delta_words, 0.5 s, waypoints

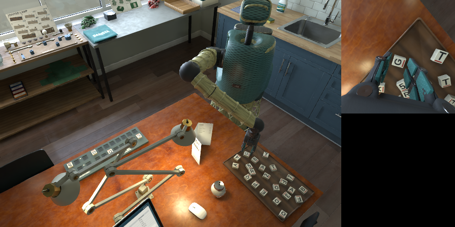R 451 1239 904, 0 100 1, 88 1 -48, 43. Base. Camera 1301, -2 71 71, 100 3 0

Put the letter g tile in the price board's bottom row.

R right 1 down 28 near 2 cw 1 B500500500
